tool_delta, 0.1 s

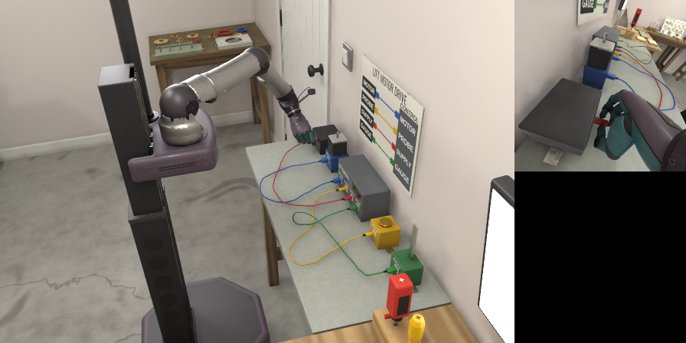R 159 1012 1672, 38 92 5, 13 0 -99, 6, tips 13 32 106, 18 61 108, 7 45 63, -10 43 56, -22 42 51. Base. Camera 1044, -4 56 83, 100 7 0

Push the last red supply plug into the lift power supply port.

R499500489500500500502t500499499i499501500m500500500r500499501l500500500 B500500500
